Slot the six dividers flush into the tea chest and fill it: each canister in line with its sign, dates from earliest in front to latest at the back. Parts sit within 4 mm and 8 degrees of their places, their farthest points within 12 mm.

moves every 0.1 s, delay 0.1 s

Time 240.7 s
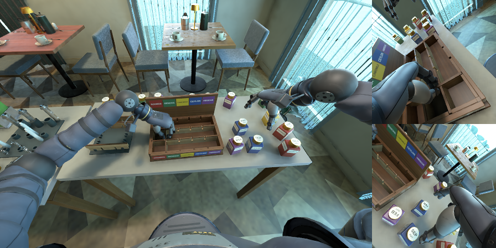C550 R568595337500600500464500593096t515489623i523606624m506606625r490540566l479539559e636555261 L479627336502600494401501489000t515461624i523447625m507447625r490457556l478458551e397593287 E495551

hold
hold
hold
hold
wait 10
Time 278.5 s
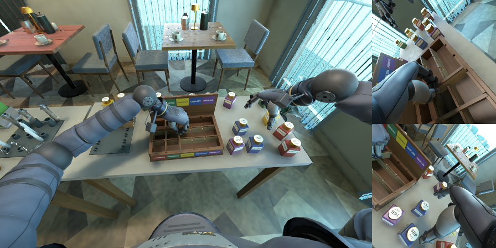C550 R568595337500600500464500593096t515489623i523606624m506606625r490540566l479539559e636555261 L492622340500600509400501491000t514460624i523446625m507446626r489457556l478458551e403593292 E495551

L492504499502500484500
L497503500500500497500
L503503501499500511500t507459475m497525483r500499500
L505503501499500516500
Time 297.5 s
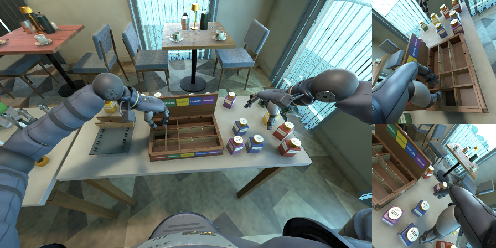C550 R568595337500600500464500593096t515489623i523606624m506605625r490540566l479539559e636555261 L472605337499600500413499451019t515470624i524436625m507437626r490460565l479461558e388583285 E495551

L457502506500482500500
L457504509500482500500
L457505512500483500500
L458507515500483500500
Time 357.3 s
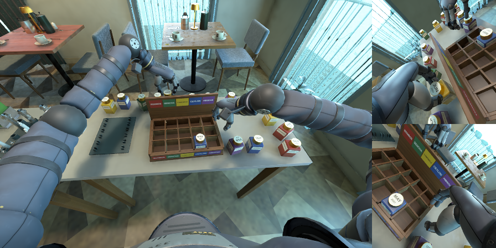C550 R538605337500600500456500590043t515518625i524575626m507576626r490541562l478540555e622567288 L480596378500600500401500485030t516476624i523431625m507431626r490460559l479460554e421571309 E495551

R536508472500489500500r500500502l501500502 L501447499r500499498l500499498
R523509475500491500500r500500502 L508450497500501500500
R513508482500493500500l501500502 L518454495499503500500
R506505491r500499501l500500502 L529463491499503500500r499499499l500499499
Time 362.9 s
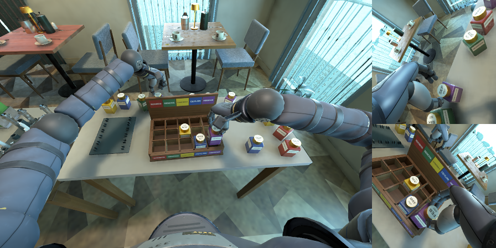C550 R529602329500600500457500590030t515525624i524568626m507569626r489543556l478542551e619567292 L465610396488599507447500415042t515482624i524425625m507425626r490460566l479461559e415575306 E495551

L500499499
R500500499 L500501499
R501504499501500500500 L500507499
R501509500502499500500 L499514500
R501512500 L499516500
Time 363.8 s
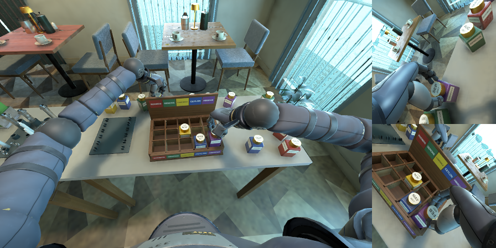C550 R530611329500600502456498590030t515525624i524568626m507569626r489543556l478542551e620571289 L464617396488599508447500415034t515478624i524428625m507430626r490460566l479461559e415579305 E495551

R500511499 Lt500501500i500504500m500501499
R500506499 Lt500501500i500504500
R500503500t500509499i499495499m500495499 Li500502500
Rt500503500i500498500m500498500 Lt500493499i499500500m499504500
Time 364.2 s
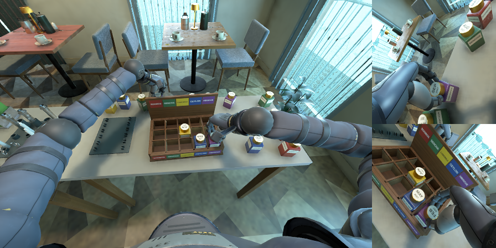C550 R530615329500600502456498590030t515525624i524568626m507569626r489543556l478542551e620573289 L465617396488599508447500415033t515479625i524432625m507431625r490460566l479461559e415579305 E495551

R501498499t500499500i500501500m500501500 Lt501488498i499502499m499506499r500500498l500499498
R501490498t500498500i500502500m500502500 Lr500500497l501500497
R503481499t500497500i500504500m500503500 L500498500i500503499l501500497
R515475499i500503500 L500491500500502500500t500491498r500500497l501500497
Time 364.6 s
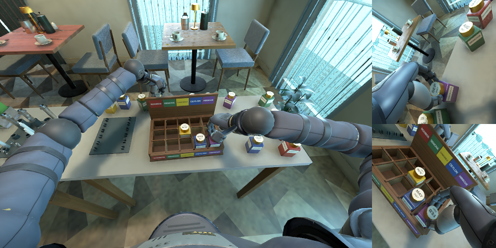C550 R530614329500600502456498590033t515523625i524570626m507571626r489543556l478542551e620572289 L464617396488599508447500415030t515477624i523432625m506432625r490460564l479461558e415579305 E495551

R530475499499500500500i500503500m500502500r500498503l500499501 L501481499500505500500i500504499r500500497
R543481497t500497500i499503500m500503500r500498506l501497503 L505467497500509500500m500506498l500500498
R550488497m500503499r501498506l501497505 L509457494500512500500t500490498r500500497l500500498
R553495497r500500503l501499505 L514453491500514500500t500489498m500507498l500499498e500477506
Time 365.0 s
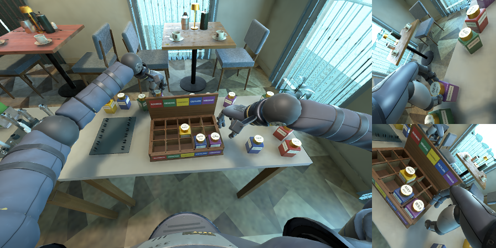C550 R544603328500600501456499590040t515520625i524574626m507574626r490540560l478540553e632561272 L466607395489599508439500421030t516477624i524432625m506432625r490460560l479461554e415573307 E495551

R553501497499499500500r500500502l500500504 L517453489500516500500t500488497i499505499r500499497l500499498e502475507
R550506498r500500502 L521456487500518500500
R544511498r500500502l500500502 L524460485500518499500l500499499
R531514499r500500502 L527465484500518499500r499499499l500499499
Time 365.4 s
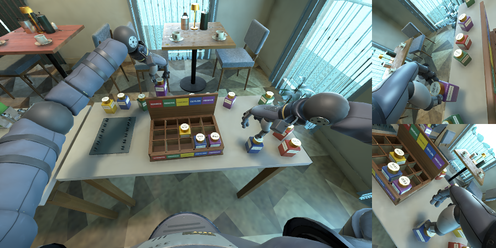C550 R567604327500600501455499589042t515518625i524575626m507576625r490540564l478539558e638551249 L474588390491599511421500438030t516476624i524432625m506432626r491459557l479460552e417564310 E495551

R518515499r500500502 L528469483500518500500
R507510500 L529473482499518500500
R502504500 L529475482499518500500t499489498m500507497r500499499l500499499
L530478481500518500500
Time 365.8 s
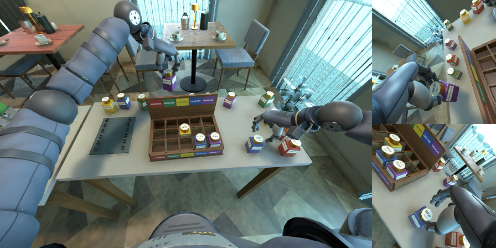C550 R573609326499600500455499589042t515518625i524575626m507576625r490540565l478539559e638549246 L485576383494599513409500459030t516476624i523432625m506432626r490459557l478459551e422560312 E495551

L531481480500517500500
L531484480500517500500
L530486481500518500500
L530489482500518500500
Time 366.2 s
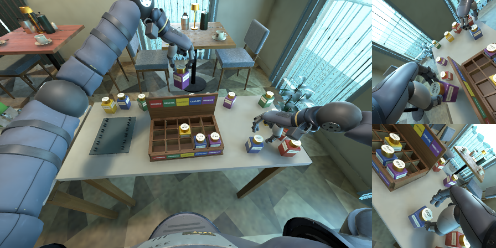C550 R573609326500600500455500589042t515518625i524575626m507576625r490540566l478539559e638549246 L500567374498599514401500488030t515477624i523432625m506432625r490458556l478458550e433554314 E495551

L530491482500518499500
L529495482499518499500
L528498482500517500500e521492500
L526501483500517500500e517489500
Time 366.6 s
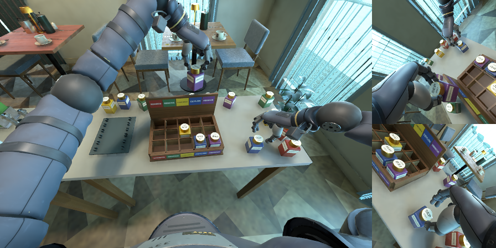C550 R573609326500600500455500589042t515518625i524575626m507576625r490540566l478539559e638549246 L511564367502599514401500512030t515477624i523432625m506432625r490458556l478458550e440552315 E495551

L524505485500518500500e518488500
L522510486500518500500e516490499
L519515488500518500500e516495498
L513523492500517500500e513500498
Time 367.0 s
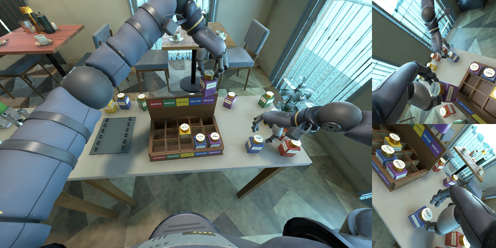C550 R573610326500600500455500589042t515518625i524575626m507576625r490540566l478539559e638549246 L523568359506599513409500542030t515477624i523432625m506432625r490458556l478458550e450548315 E495551

L508531495500514500500e509503500
L503540498500508499500e499509502
Re500499500 L500548499e491512501
Re500500500 L499549500e490511501
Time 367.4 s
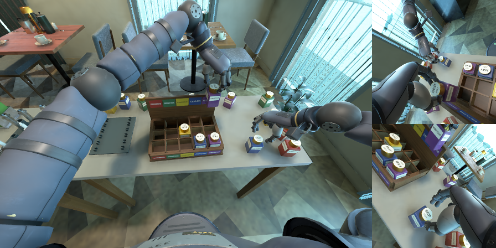C550 R573610326500600500455499589042t515518625i524575626m507576625r490540566l478539559e638549246 L527583357508599512418500557030t515477624i523432625m506432625r490458556l478458550e450551315 E495551

L499545500500500500500e495514501
L500534499e499515501
L500523499
L499511500
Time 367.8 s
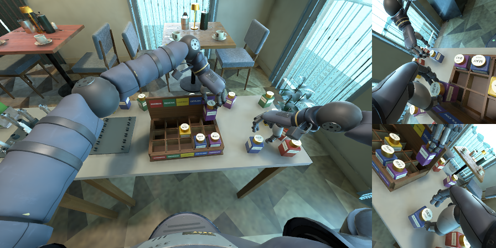C550 R573609326500600500455499589042t515518625i524575626m507576625r490540566l478539559e638549246 L527600357508599511418500557030t515477624i523432625m506432625r490458556l478458550e448556315 E495551

hold
hold
hold
hold
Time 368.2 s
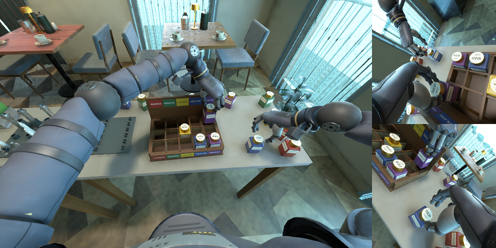C550 R573609326500600500455500589042t515518625i524575626m507576625r490540566l478539559e638549246 L527602357508599512418500557030t515477624i523432625m506432625r490458556l478458550e448557315 E495551

hold
R500507500 L499503500501501500500
R500514500 L499507500501502501500
R500517500 L499511500
R500515500t500506499i500494499m499496500 L500514500500501500500
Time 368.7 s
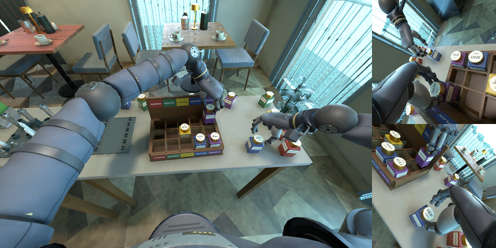C550 R574613326500600500455500589042t515518625i524575626m507576625r490540566l478539559e638550247 L526604357508599512419499558030t515477624i523432625m506432625r490458556l478458550e449558315 E495551

R500510500m499495500 L500518500
R500505500500500499500t500506500i500494500m500495500 L500520499
Ri500496500m500495500 L499517499
Rt500498500i500501500m500495500 L499512500
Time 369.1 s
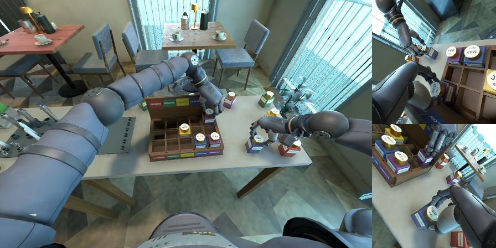C550 R574617326500600500455500589032t515523624i524570625m506571625r490540566l478539559e638551248 L526613357508599512419499559030t515477624i523432625m506432625r490458556l478458550e449563314 E495551

Rt501501500i500499500m500499500 L500506500
Rt501506499i500497500 L501503499t500491498i500503499m500506498r500499500
Rt501512498i500495499m500498499r500500497l501500498 L500500500t500497500i500501500m500502500
Rt500509498 L500497500t500501500i500499500m500499500r500501500
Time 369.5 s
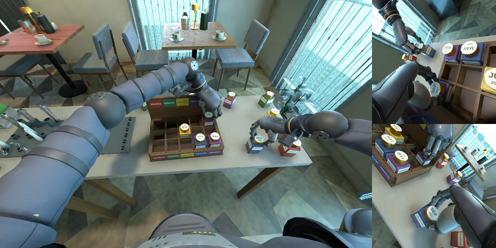C550 R574617326500600500455500589032t515523625i524569626m506570625r490540566l478539559e638551248 L526615357508599512419499559030t515477624i524432625m506432625r490458556l478458550e450564314 E495551

Rt500509498i499495499m500496499r500500497l501501497 L500489500t500502500i500498500m500498500r500501500
R499498500r500500497 L499480500500499500500t500502500i500497500m500497500e496486502
R498491500l500500498 L496470499500496500500m500498500
R494482501500499500500r500500497l500500498 L491463498500492500500t500502500i500496500m500495500r500500503l501502502
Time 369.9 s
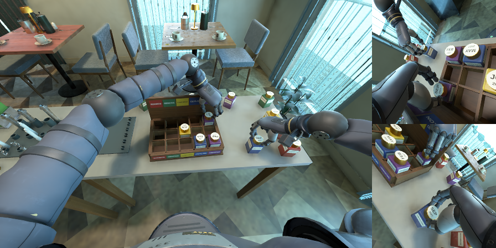C550 R573617326500600500455500589030t514525624i524569626m506570625r490540562l479540556e638550248 L526609357508599512418499558035t515479625i524430625m506430625r490458556l478458550e447559314 E495551

R484472504500498500500 L480460498500488500500t500503500i500496500m500495500r500501504l501502505
R474466506500497500500t501509498i499494498m500495498r500501497l500501498 L469461498500485500500t500502500i500496500r500501507l500501504
R466465508500497500500t501511498l500501498 L459468499500483500500l500501505
R461466510500498500500i499493498m500494498r500501498l500501498 L454475500499483500500r500501504l500501504
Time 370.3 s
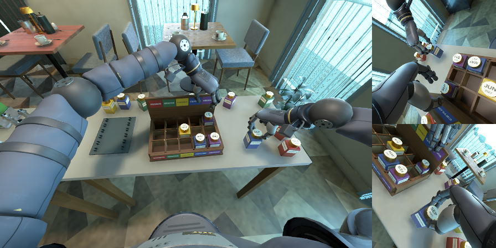C550 R567607328500600500453500588030t514524624i524569625m506570625r490540559l479540554e637552252 L518594357505599514410499544042t515482625i524426625m506425625r490459560l479460554e435553315 E495551

R458469511500498500500t502512498m500495499r500501498l500501498e484513551 L450482502499484499500r500500502l501501504e450484485
R456473511500497500500 L448487504500485500500r500500502
R454476511500497500500 L447492506500485500500r500500502
R453479511500497500500t501512497r499501499 L447496508499485500500
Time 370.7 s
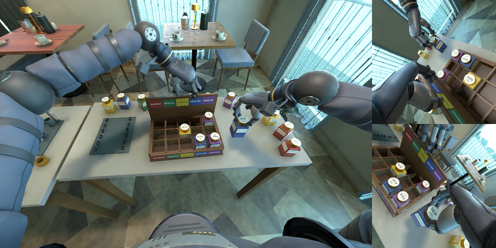C550 R547592333500600500449500586030t515524625i524568625m506569625r490542556l478542551e628559279 L494585358502599515402499517043t515482625i524425625m506424626r490460565l479461559e408547307 E495551

R452483512500497500500 L447499511499485500500
R451489512500497500500 L448502514500485500500e469499480
R451499512500497500500e460502542 L449505515500485500500e474499482
R454510511500497500500 L450506517500485500500e479501485
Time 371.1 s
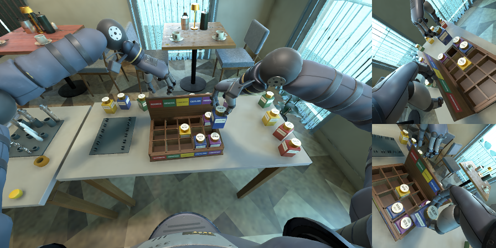C550 R529586338500600500446500584029t515524624i524568625m506569625r490542556l478542551e617561296 L474585362499599514400500497043t515482625i524425625m506424626r490460566l479461559e397547301 E495551

R468525508501497500500 L451508519500485500500
R483537504 L452510520500485500500
R495534501 L454512522500485501500
R500524500 L456513524500486501500
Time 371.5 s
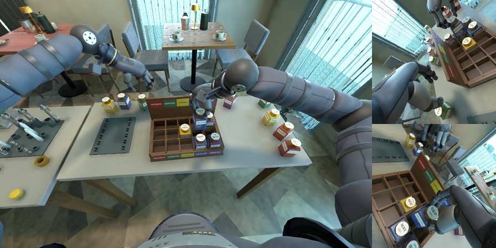C550 R514598342501600500442501582029t515525624i524568625m506569625r490542556l478542551e605567305 L450590372496599514404500472043t515482625i524425625m506424626r490460566l479461559e388550293 E495551

R501512500 L456515526500485500500e498504497
L457517527500484500500e500504501
R500500499 L459520528500484500500e504506503
L463522528500484501500
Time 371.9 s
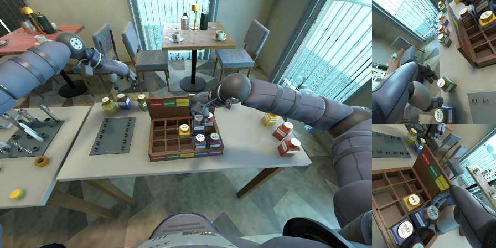C550 R514603342501600500442500582029t515525624i524568625m506569625r490542556l478542551e606569305 L430597384493599512413500450043t515482625i524425625m506424626r490460566l479461559e389553294 E495551

L469523527501483501500
L476524522501484500500
L485521514501487500500
L494515507500491501500
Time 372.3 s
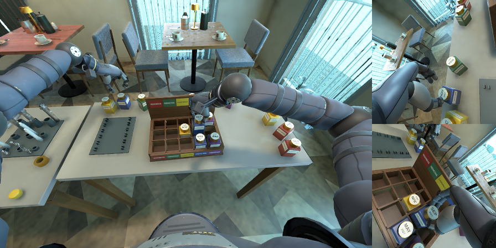C550 R514602342501600500442500582029t515525624i524568625m506569625r490542556l478542551e606569304 L418605393491599510426500433043t515482625i524425625m506424626r490460566l479461559e392556296 E495551

L499507502
L500501500501499500500
hold
hold
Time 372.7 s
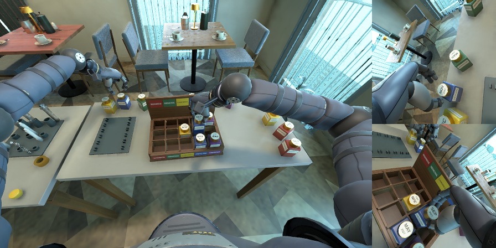C550 R514602342500600500442500582029t515525624i524568625m506569625r490542556l478542551e606569305 L416609395490599509432500427043t515482625i524425625m506424626r490460566l479461559e392557297 E495551

R500504500501499500500 L501508499
R500509500 L501515499
R500513500501500500500 L501517500
R500515500 L500515501t500495500i500503501m500505500
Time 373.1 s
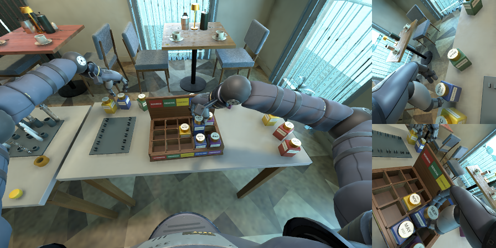C550 R514604342501600501442499581029t515525624i524568625m506569625r490542556l478542551e606570304 L417613395490599510432500427043t515482625i524425625m506424626r490460566l479461559e392559297 E495551

R500518500 L500511500t500494500i500504501
R500519500 L500505499t500494500i500505500m500505500
R500516499 L500501499t500495500i500507500m500506500
R500511499 Lt500495500i500507500
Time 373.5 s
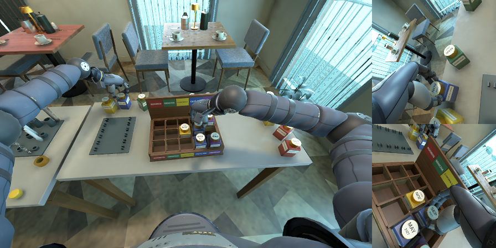C550 R514613342501600502442499581029t515525624i524568625m506569625r490542556l478542551e606574302 L417617395490599510432500427033t515477625i524429626m506429626r490460566l479461559e393561297 E495551

R500506500 Lt500499500i500501500m500501500
R500503500t500509498i500496499m500496498 Lt501493498i499501499m500502499r500500499
R500501499t500503500i500499500m500499500 Lt501488497i499503498m500504498r500500497l500500498
R501498498t500499500i500501500m500501500 Lt502486497i499506499m500505498
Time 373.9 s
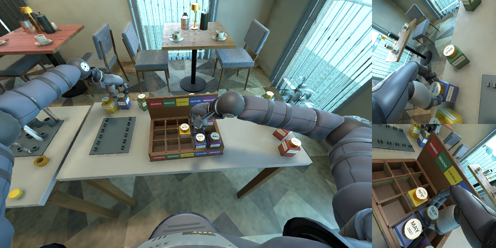C550 R514615342500600502442499581030t515524624i524569625m506569625r490542556l478542551e606575302 L417617395490599510432500427031t515476625i524431626m506431626r490460566l479461559e393561297 E495551

R502490499t500498500i500502500m500502500 Lt501488498i500506499m500506498r500500497l501500497
R503480500500502500500t500497500i500503500m500503500 L500499500i499507499r500500497
R507469502500503500500 L501491499500502500500t501488497l501499497
R514462503499504500500t500496500i500503500m500503500r500500503l501498502 L501481497500504500500r500500497e497489499
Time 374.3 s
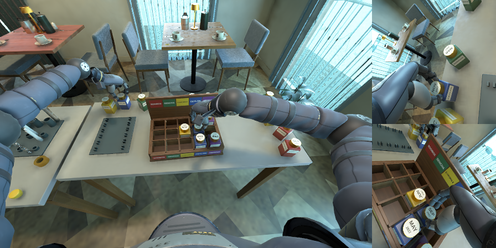C550 R515611342500600502443499582034t515522624i524571625m506571625r490542556l478542551e607573302 L417617395490599510432500427030t515475625i524431626m506431626r490460562l479461556e393561297 E495551

R524461507500506500500i500503500m500503500r500499504l500499503 L503469491500507500500e493484497
R533464511500507500500r500498507l501498506 L506462483500510500500r500500497l500500498e488484492
R539472516499507500500l500500504 L510459476500511500500e483482486
R542482522499508500500i500501500r500500504l500500502 L512461470500512500500
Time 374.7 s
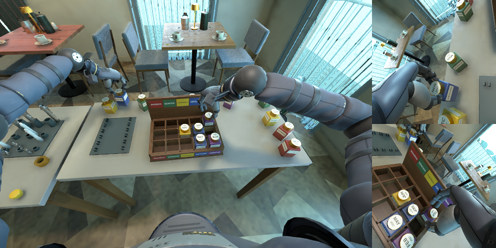C550 R526594346500600501451499587042t514519624i524575625m507575625r490541562l478540556e614563298 L418604390491599511423500436030t515475624i523431626m506431626r491460559l479460553e387554293 E495551

R542491528500508500500r500500502l500500502 L515464466499512500500r499499498l500499499
R540497532500508500500r500500502 L519466464499513500500
R537504536500508500500r500500502 L523470463499513500500
R534509539500508500500l501500501 L526473464499513499500t500488497r500498499l500499499
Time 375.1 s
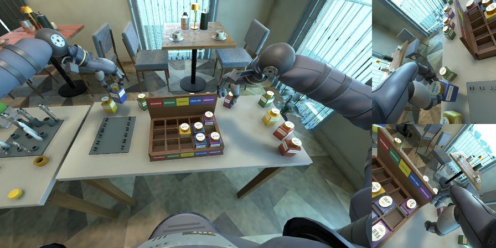C550 R542589356500600500461500592042t514518624i524575625m507575625r490540564l478540558e619561293 L424589377492599512414500449030t515475624i523431626m506431626r490459557l479459552e382549287 E495551

R529513541500508500500 L529475465499514499500e493489490
R524517543500507500500l501499501 L532478466500514500500
R519519544501507499500 L536480468500514500500
R516521544501508499500 L539483470499515499500
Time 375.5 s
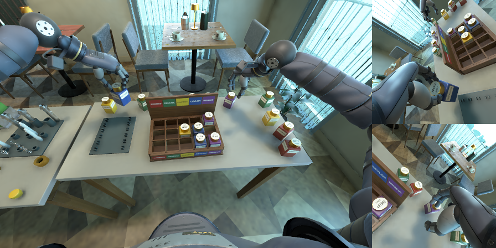C550 R557596376500600500473500596042t514518624i524575625m506575625r490541566l479539559e616564296 L439578360495599514405500470030t514475624i523431626m506431626r490458556l478458551e378545282 E495551

R511523542500508500500 L543485475499515499500
R507524538500508500500 L545489478499515500500
R502522528501507500500 L548492483500516500500e518494520
R500517516501505500500 L550495487500516500500e523492523
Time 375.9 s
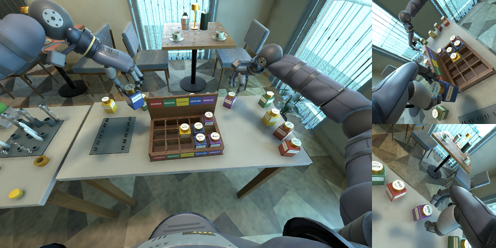C550 R562606393500600499484501599042t514518624i524575625m506575625r490541566l479539559e608567303 L457572349498599514400500493030t514475624i523431626m506431626r490458556l478458551e384543288 E495551

R499509507501503500500 L551498491499515500500
L551502496499515500500
R499500500 L550506501500515499500
L549511506500515499500e540503527
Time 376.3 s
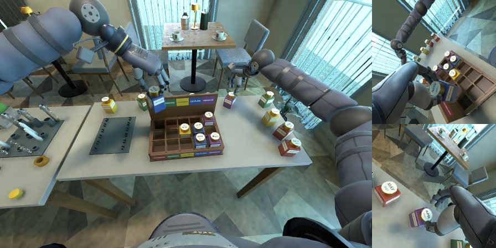C550 R562609396500600500488500599042t514518624i524575625m506575625r490541566l479539559e607568304 L480572346502599513401499516030t514475624i523431626m506431626r490458556l478458551e398543301 E495551

L548515509500515499500
L546519512501514500500
L542525514501514500500
L537530515500514499500
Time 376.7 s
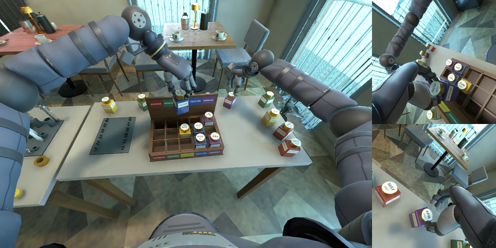C550 R561610396500600500488500599042t514518624i524575625m506575625r490541566l479539559e607568304 L500580350505599513407500538030t514475624i523431626m506431626r490458556l478458551e418547311 E495551

L528535513500512499500e540517512
L520536510501511500500e532516507
L511530505501508500500e521515504
L504522502501505500500e509510501
